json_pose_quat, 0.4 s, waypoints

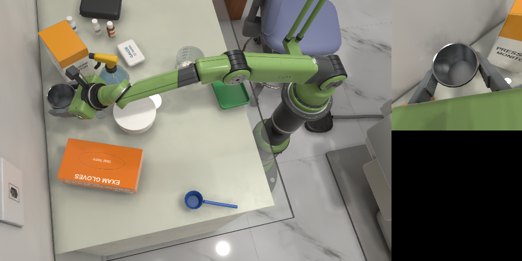R 753 -77 78, 73 -37 -58, -45 -89 0, 74. Camera 575 398 927, -19 -35 -92, -97 22 11
{"arm": {"position": [0.753, -0.077, 0.078], "rotation": [0.106, 0.864, -0.204, 0.448], "gripper": 0.074}}

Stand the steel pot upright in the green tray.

{"arm": {"position": [0.729, -0.065, 0.141], "rotation": [0.099, 0.866, -0.193, 0.450], "gripper": 0.065}}
